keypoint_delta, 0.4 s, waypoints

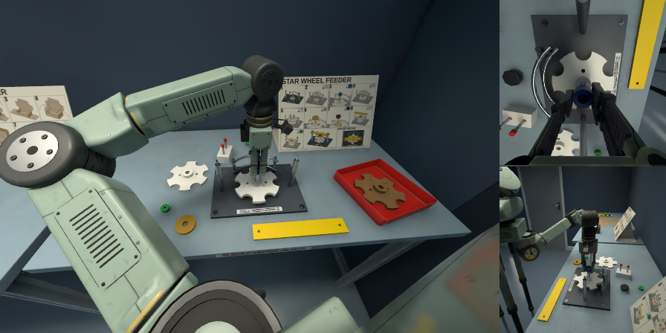R 23 346 368, 0 100 0, 7 0 -100, 30. Base. Head -25 43. Camera 463, 0 69 73, 100 0 0

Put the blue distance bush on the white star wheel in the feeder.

R499530500504499471500500530 B500500500
